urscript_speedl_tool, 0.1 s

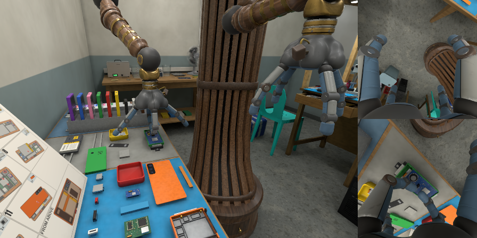R -102 322 655, 1 100 -2, 31 -2 -95, 12, tips 0 -16 163, 145 0 158, 0 15 163, -143 0 161. L 312 148 444, 0 100 0, -100 0 2, 195, tips 0 110 179, 110 0 179, 0 -110 179, -110 0 179. Base. Camera 362, 1 37 93, 100 -2 0

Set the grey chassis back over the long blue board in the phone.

speedl(in_tool([-0.008, 0.004, -0.011, 0.04, 0.02, 0.64]), a=5) # right
rq_move(240) # right
set_thumb([0.000, 0.000, 0.000]) # right
set_index([0.000, 0.000, 0.000]) # right
set_middle([0.000, 0.000, 0.000]) # right
set_ring([0.000, 0.000, 0.000]) # right
speedl(in_tool([0.000, 0.000, 0.000, 0.00, 0.00, 0.00]), a=5) # left
rq_move(0) # left
set_thumb([0.000, 0.000, 0.000]) # left
set_index([0.000, 0.000, 0.000]) # left
set_middle([0.000, 0.000, 0.000]) # left
set_ring([0.000, 0.000, 0.000]) # left
set_base([0.000, 0.000, 0.00])
